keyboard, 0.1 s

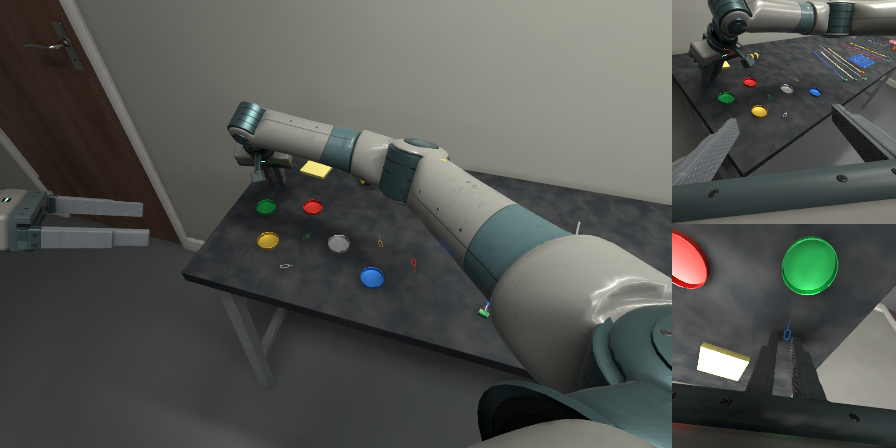R -159 565 721, 5 89 45, -99 0 10, 18. L -321 381 375, 82 43 37, 53 -33 -78, 128. Camera 587, 0 72 70, 100 0 0

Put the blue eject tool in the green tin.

R> a1 f2 x3
